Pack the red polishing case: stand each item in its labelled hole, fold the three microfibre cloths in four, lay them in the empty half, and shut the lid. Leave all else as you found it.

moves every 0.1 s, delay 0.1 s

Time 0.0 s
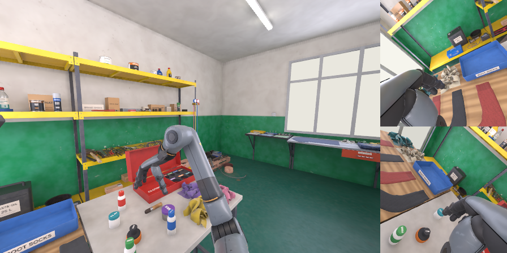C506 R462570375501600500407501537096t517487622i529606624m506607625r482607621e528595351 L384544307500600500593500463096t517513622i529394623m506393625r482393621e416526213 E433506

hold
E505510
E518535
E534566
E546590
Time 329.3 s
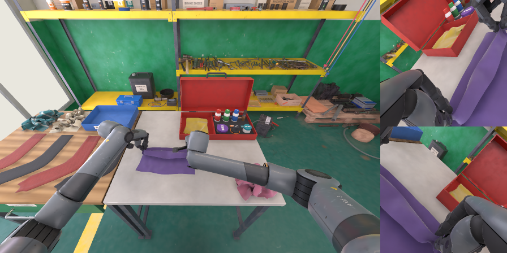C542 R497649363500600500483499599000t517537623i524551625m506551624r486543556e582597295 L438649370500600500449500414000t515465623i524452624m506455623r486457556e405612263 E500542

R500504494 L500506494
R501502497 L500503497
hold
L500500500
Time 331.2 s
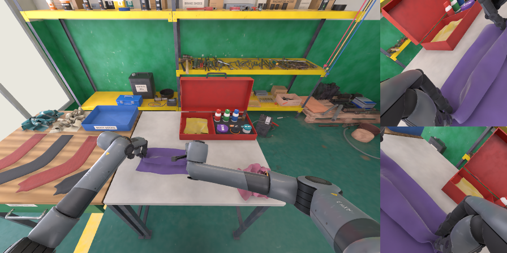C542 R497654357500600500487500599000t517537623i524551625m506551624r486543556e582600292 L437654364500600500456500410000t515465623i524452624m506455623r486457556e405615256 E500542

Rt504532485i499482492m500486492r500500501 Lt506467485i499516492m500510493
Rt501515494i500498498m500500497r500498504 Lt503484494i500501498m500496499r500501504
R500499499t500491500i501514501m500517501r500497507 L500500499t502507500i502482501m500480502r500501505
Rt499481501i502523501m500519501r500497508 Lt501518501i502478501m500477502r500503507
Rt499477501i502520499m500523501r500500506 Lt501522501i502477500m500474502r500502507
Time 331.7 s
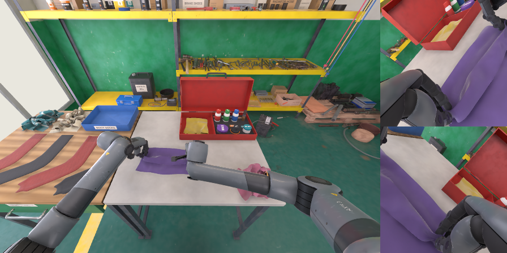C542 R497654357500600500487500599016t517531623i525564626m506564624r487540563e583600292 L437654364500600500456500410015t517469623i525437625m506438624r487459562e405615256 E500542

Rt500487500m500512500r500500504 Lt500513500i501487499m500485500r500501505
Rm500505500 Lt500504500m500494500
Ri500501500 Li500499500
hold
hold
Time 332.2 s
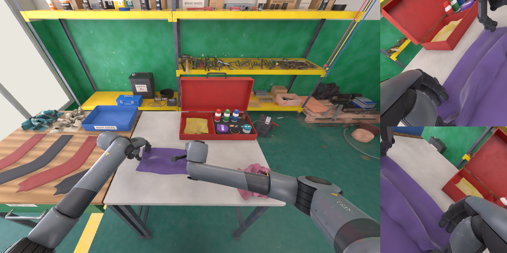C542 R497654357500600500487500599041t517518623i526575625m506575625r487540567e583600292 L437654364500600500456500410041t517482624i526425625m506425625r487460567e405615256 E500542

hold
R501500498 L500500498
R501500497 L499500497
R500500496 L498500496
R500500496 L499499496
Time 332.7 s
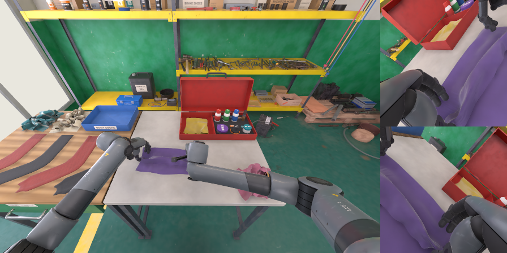C542 R497654356500600500487500599040t517518623i526575625m506575625r487540567e583600292 L437654363500600500456500410041t517482624i526425625m506425625r487460567e405615255 E500542

R501500496 L499499496
R501500497 L499500497
R500500497 L499500497
R500500496 L499500496
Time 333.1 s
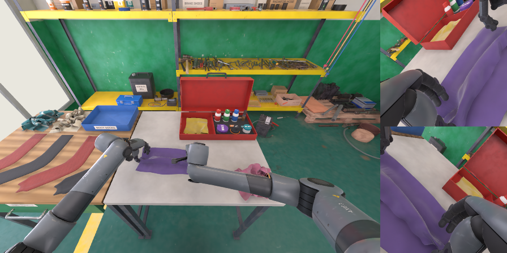C542 R497654355500600500487500599040t517518623i526575625m506575625r487540567e584601291 L436654361500600500456500410041t517482624i526425625m506425625r487460567e404615253 E500542

R500500496 L499500495
R500500496 L499500496
R500500496 L499500497
L499500498
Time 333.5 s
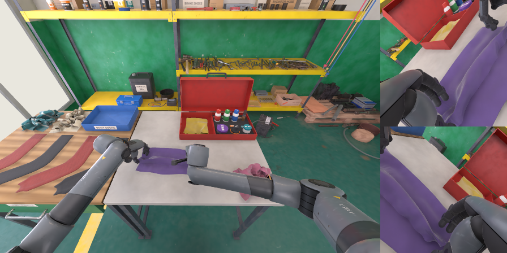C542 R497654353500600500487500599040t517518623i526575625m506575625r487540567e584601291 L436654359500600500456500410041t517482624i526425625m506425625r487460567e404615252 E500542

R500500499 L499500498
R500500499
hold
hold
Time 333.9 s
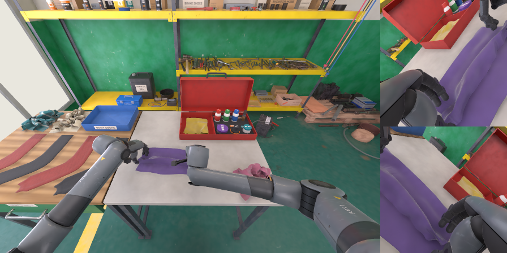C542 R497654352500600500487500599040t517518623i526575625m506575625r487540567e584601290 L435654359500600500456500410041t517482624i526425625m506425625r487460567e404615251 E500542

R500499500
R499499501500501499500 L501499500500499500500
R498498503 L502498501500497500500
R497497503500501500500 L502498501500496500500
R497496504500502500500 L503498502500496500500
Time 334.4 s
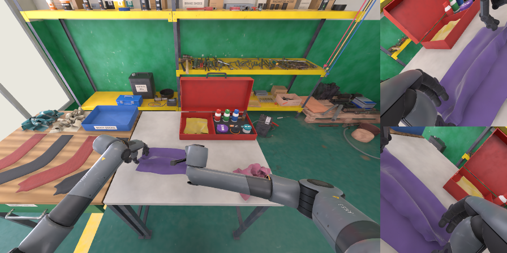C542 R497654353500600500488500599040t517518623i526575625m506575625r487540567e583601291 L436654359500600500458500409041t517482624i526425625m506425625r487460567e405615251 E500542

R496496505500502500500 L504498502500496500500
R495495505 L503497502500496500500
R495495505500501500500 L503497502500495500500
R496497505500502500500 L503497502500495500500
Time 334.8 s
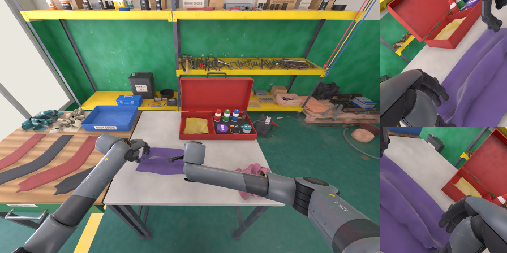C542 R495652355500600500490500599040t517518623i526575625m506575625r487540567e580601293 L437653360500600500464500407041t517482624i526425625m506425625r487460567e406617252 E500542

R496498505500502500500 L503497502500495500500
R495500505 L503497501500496500500
R495502505 L503497501500496500500
R496504505e495498504 L503499502500495500500
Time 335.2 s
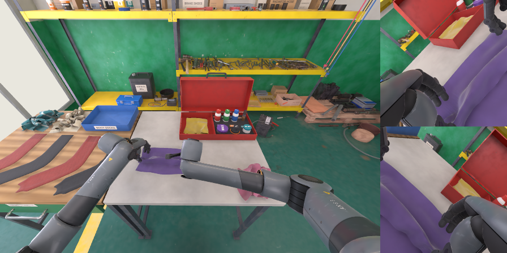C542 R492652358500600500492500600040t517518623i526575625m506575625r487540567e577601294 L439651361500600500472500404041t517482624i526425625m506425625r487460567e408618253 E500542

R497505504500501500500e495498504 L503500503500495500500
R497506504 L502502503500495500500
R497506503 L502504502501496500500
R499506502 L502505502501496500500
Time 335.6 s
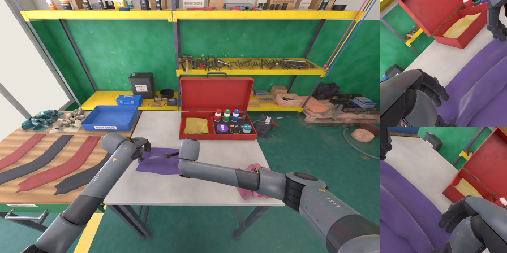C542 R491654359501600500493500600040t517518623i526575625m506575625r487540567e575601295 L440652362500600500479501402041t517482624i526425625m506425625r487460567e410619253 E500542

R499507501 L502506502501495500500
R500508501 L501508502501496500500
R500508500 L501511502500497500500
R500507499 L501511501
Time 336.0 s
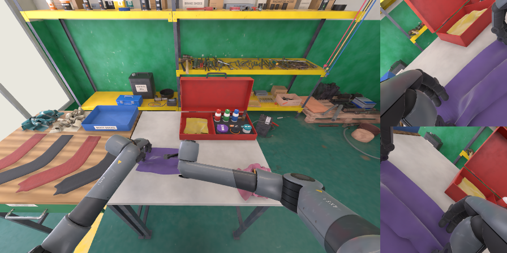C542 R491657360501600500493500600040t517518623i526575625m506575625r487540567e574602295 L440655363500600501484501401041t517482624i526425625m506425625r487460567e413620253 E500542

R500506500 L500510501
R500504500 L499508500
R500502500 L500504500
L500502500
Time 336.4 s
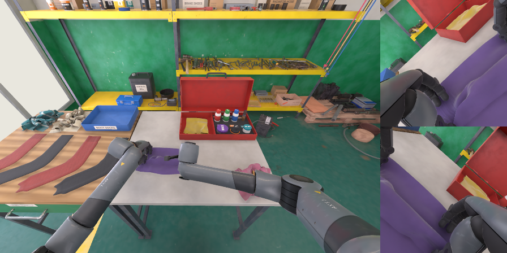C542 R491659360500600500493500600040t517518623i526575625m506575625r487540567e574602294 L440659363500600501485501401041t517482624i526425625m506425625r487460567e414621253 E500542

hold
R500501500t500501501 L500501500t500499499
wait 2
R500502499t500497500i500504500m500503500 L500501499t500503500i500497500m500496500
R500502498t500490500i501509500m500509500 Lt500510500i501491500m500491500
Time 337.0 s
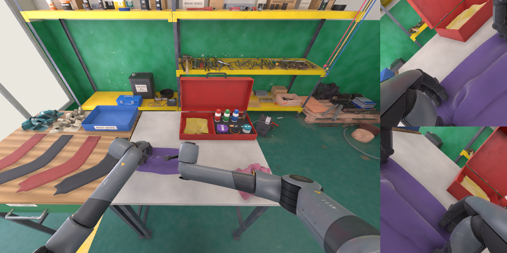C542 R491659360500600500493500600040t517519624i526576625m506576625r487540567e574602294 L440659363500600501485501401041t517482623i526424625m506424625r487460567e414621253 E500542

R500502497t500482499i501514500m500514500 L499500498t500518500i501486500m500486500
R501502497t500474499i502519500m500520500 L499500497t500525499i502484500m500484500
R501502497t500475497i502519499m500520499 L499501496t500523498i501488500m500487500
R501501497i501515498m500517499 L500500497t500509500m500493500
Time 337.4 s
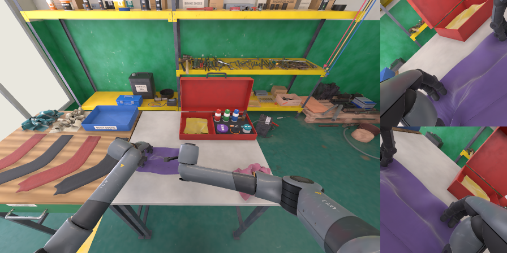C542 R491659358500600500493500600092t517490622i528599624m506598624r487540567e574603294 L440659362500600501485501401088t517509622i528405625m506405625r487460567e413621251 E500542

R501501497t500501500i500503500m500511499 L500500497t500498501
R500501497t500507502i500496501 L499500497t500493502
R500500496m500501500 L499500497t500495501
R500500496t500506501m500501500 L500500497
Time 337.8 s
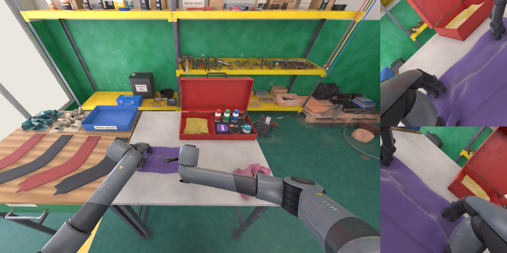C542 R491659357500600500493500600091t517494623i528599625m506605623r487540567e575603293 L440659360500600501485501401084t517504624i528404625m506404625r487460567e413621250 E500542

R500501497t500512501i500495501m500493501r500500498 L500500496
R500501497t501519502i499492502m500488502r500500497 L500500496t500496501i500502501m500503500r500499499
R501501496t501521501i499489501m500486501r500500497 L499500497t500493501i500504501m500504500r500500497
R501502496t501512500i500493500m500491500r500500497 L499500497
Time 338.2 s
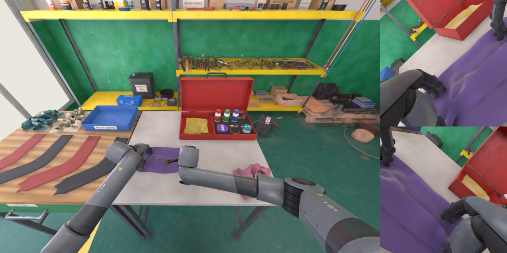C542 R491659356500600500493500600066t517511625i528591626m506596625r487540564e576603293 L440659359500600501485501401078t517500625i528406626m506406625r487460565e413621248 E500542

R500502497t500502499r500500497 L500501497r500500497
R500502498t500500499i500496499m500496500r500500497 Lt500499500r500500497
Rt500499499m500496500r500500497 L500500500t500501500r500500497
Rt500498499 Lt500503499i500499499r500499498
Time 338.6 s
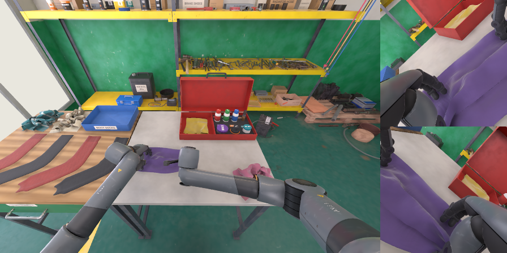C542 R491659355500600500493500600057t517514624i527586625m506590624r487540560e576604292 L440659358500600501485501401073t517497625i528408626m506407625r487460561e413621248 E500542

Rt500499500i500497500m500496500r500501499 Lt500503499m500499500
Rr500501501 Lt500503499r500499501
Rr500501502 Lt500501500m500500499r500500502
Rr500500503 Li500501500m500501500r500500503
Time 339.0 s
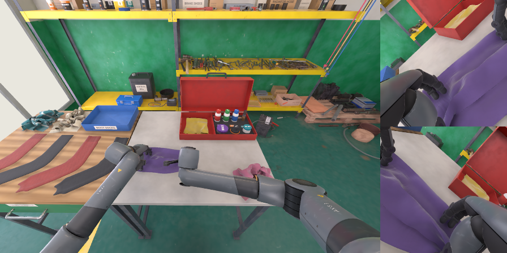C542 R491659355500600500493500600056t517513624i527585625m506587624r487541561e576604292 L439659358500600501485501401077t516500624i528407625m506407624r487459562e413621248 E500542

Rt500507499i500495500m500495500 Lt501492501i500505500m500504500
R501499499t501520497i499488499m500489499r500500501 L500498500t501479500i499511500m500510499r500500499
R501496500500499500500t502532492i499482498m500483497r500501498 L500495500t502466497i499516500m500516498r500500497
R501491501t503532490i498480497m500481496r500500497 L500491500t502466493i499518499m500518497
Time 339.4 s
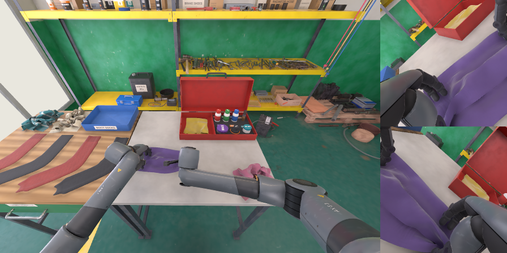C542 R491659354500600500492500600026t518532621i526573624m506577623r487541562e576603292 L439658358500600501485501401046t518480624i527418625m506417623r487459562e412621248 E500542

R502486501500498500500t502520493i499485497m500486497r500500497 L499488499500501500500t502469490i498522496m500521496r500500497
R503484500500497500500t498477506i501507502m500503503r500499506e508492504 L498487498500502500500t499513502i500501500m500501502r500501505
R505485501500497500500t497466508i501513502m500510504r500500506e510491504 L498486498500502500500t498522505m500495503
R507487501500496500500t498469506i501513502m500510503r500500506 L498487498500503500500r500500506
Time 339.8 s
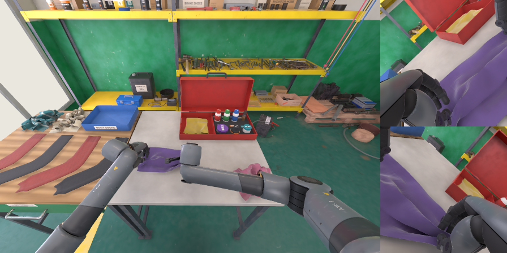C542 R493652355500600500489500599027t517528622i526571624m506571624r487540565e580600294 L439653357500600501483501401029t518473623i526428624m506427624r487460564e411620248 E500542

R505492501t499489501i500504500m500504500r500500502 L499492499
Rt500499500m500501500 Lr500500501
Rt500503500
Rt500504500 L500500500t500498500i500501500
Rt500506500i500495500m500495500 Lt500494500i500505500m500504500
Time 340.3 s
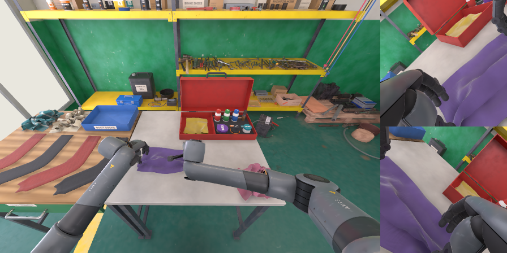C542 R494650355500600500486500599041t517518624i526575624m506576625r487540567e581599294 L439651357500600501481501402039t517481624i526425625m506425624r487460567e410619248 E500542

R499500499t500505500 L501500499
R497500499500499500500t500505500i500496500m500495500 L502500499t500495500i500505500m500505500
R495500499499498500500t500504500i500496500m500495500 L503500499499501500500t500496500i500505500m500504500
R493501498t500504500i500496500m500495500 L504500499t500496500i500505500m500504500
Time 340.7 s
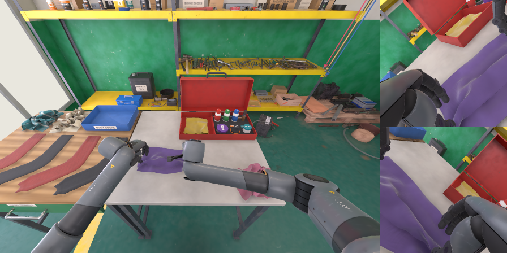C542 R493650355500600500485500599030t517524624i526570624m506570625r487540567e581599294 L439651357500600501481501402028t517475624i526431625m506430624r487460567e410619248 E500542

R492501498499498500500t500504500i500496500m500495500 L505501498499501501500t500496500i500505500m500504500
R492501498499498500500t500504500i500496500m500495500 L506501497498501501500t500496500i500505500m500504500
R492501498499498500500t500504500i500496500m500495500 L506500498498501500500t500496500i500505500m500504500
R491501498499498500500t500505500i500496500m500495500 L506500498t500496500i499505500m500505500
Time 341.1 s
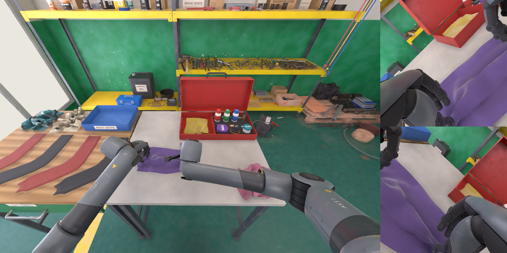C542 R490651354500600498482502598020t517528624i525565625m506564625r487540567e578600295 L441651356499600499479499402018t517470624i525437625m506435624r487460567e410619249 E500542

R491501498499498500500t500505500i500495500m500495500 L505501498499501500500t500496500i500505500m500505500
R492501498498498500500t500505500i500495500m500495500 L505501498498501500500t500495500m500505500
R491501498498498500500t500505500i500495500 L505500498498501500500m500505500
R492500499499498500500t500504499i500498499m500498499 L505500498499501501500t500496499i500503499m500502499
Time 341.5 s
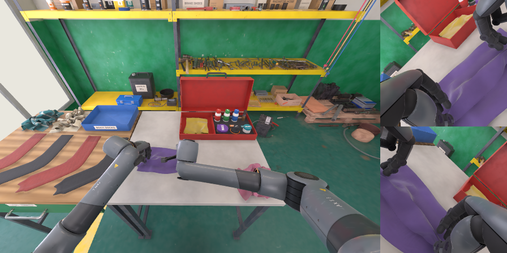C542 R486651353501600496479504598008t517534624i525560625m506557625r487540567e575600296 L444651355500600496478496402007t517465624i524443625m506441624r487460567e411620250 E500542

R494500499t501512496i500494498m500494497r500500498 L505500499499501501500t501490497i500506498m500504498r500500497
R495501498500499500500t500503499i500499500m500499500r500499500 L504500499499501500500t500499500i500499500m500501500r500500501
R496501498499499500500t500506498i500497499m500497499r500500498 L502500499t500502501i500498501m500500501r500500501
Rt501509496i500495498m500496498r500500497 L501500499
